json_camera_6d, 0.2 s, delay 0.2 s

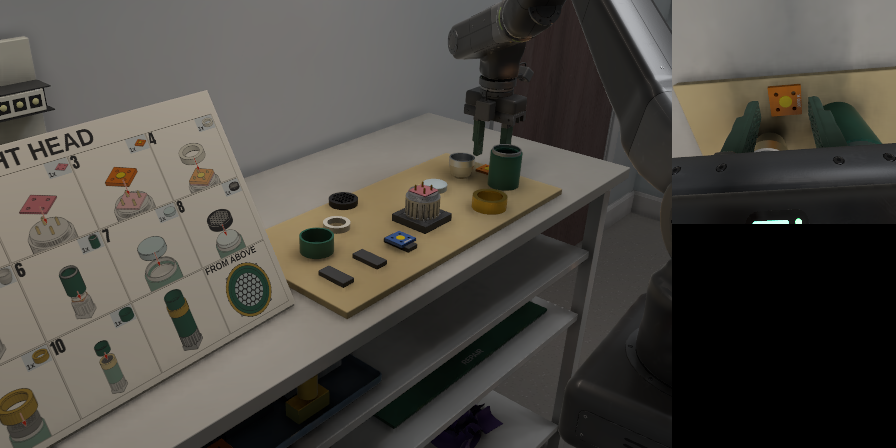R 307 -142 1418, 0 90 44, 72 31 -62, 47. Base. Camera 560, 0 -89 -45
{"arm": {"position": [0.307, -0.142, 1.418], "rotation": [0.694, -0.318, 0.646, 0.720, 0.308, -0.622], "gripper": 0.047}, "base": [0.000, 0.000, 0.000]}

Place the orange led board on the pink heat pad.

{"arm": {"position": [0.307, -0.121, 1.429], "rotation": [0.694, -0.319, 0.646, 0.720, 0.308, -0.622], "gripper": 0.047}, "base": [0.000, 0.000, 0.000]}
